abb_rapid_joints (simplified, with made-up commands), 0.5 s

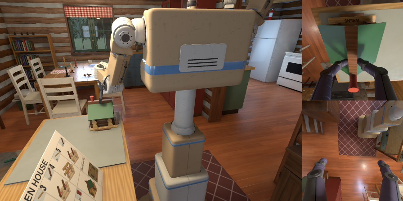R joints -3 146 20 118 -64 53 53, 284 -377 559, 0 0 -100, 0 100 0, 126, tips 0 -74 146, 0 74 147. L joints 22 11 18 82 -45 -105 22, 404 442 178, 1 25 -97, -100 1 0, 19, tips 0 18 146, 0 -17 147. Torso joints 761. Base. Camera -702 347 635, 89 -22 -40, -24 -97 -1
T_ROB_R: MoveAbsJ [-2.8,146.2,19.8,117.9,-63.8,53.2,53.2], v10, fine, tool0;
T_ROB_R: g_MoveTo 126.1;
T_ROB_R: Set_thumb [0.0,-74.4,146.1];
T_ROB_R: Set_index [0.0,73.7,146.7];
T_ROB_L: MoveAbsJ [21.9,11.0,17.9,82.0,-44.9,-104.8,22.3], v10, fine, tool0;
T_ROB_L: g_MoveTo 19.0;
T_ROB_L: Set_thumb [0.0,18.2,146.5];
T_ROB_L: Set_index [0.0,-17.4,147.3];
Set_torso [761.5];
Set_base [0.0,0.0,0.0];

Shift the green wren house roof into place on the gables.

T_ROB_R: MoveAbsJ [-2.7,146.2,19.7,118.0,-63.8,53.2,53.2], v10, fine, tool0;
T_ROB_R: Set_index [0.0,73.6,146.8];
T_ROB_L: MoveAbsJ [22.5,8.9,20.3,85.5,-45.0,-108.9,20.4], v40, fine, tool0;
T_ROB_L: g_MoveTo 0.5;
T_ROB_L: Set_thumb [0.0,-6.3,134.5];
T_ROB_L: Set_index [0.0,17.1,128.0];
